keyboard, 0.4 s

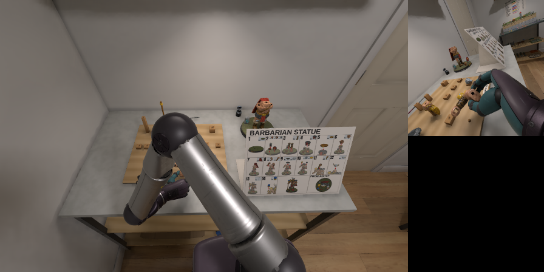R -85 669 389, 11 47 87, 99 -15 -4, 22, tips 15 26 124, 24 64 125, 7 62 125, -10 41 57, -21 40 52. Base. Camera 759, 0 75 66, 100 0 0

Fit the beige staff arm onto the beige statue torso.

> r2 x15 ring -1 2 -1 little 0 1 -1
